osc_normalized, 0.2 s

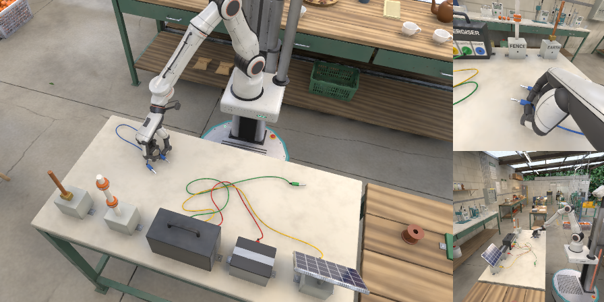R 590 -253 872, 23 38 -90, 85 -53 -1, 0, tips 25 51 154, 26 80 156, 9 62 91, -14 59 81, -31 59 73. Base. Camera 1320 202 1985, -60 -14 -79, -26 97 3

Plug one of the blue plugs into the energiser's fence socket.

[0.081, 0.068, 0.131, 0.125, -0.055, -0.116, 1.00, -0.002, -0.011, 0.003, 0.000, 0.008, 0.009, 0.000, 0.008, -0.004, 0.002, 0.010, -0.009, 0.000, 0.000, 0.000, 0.000, 0.000, 0.000]
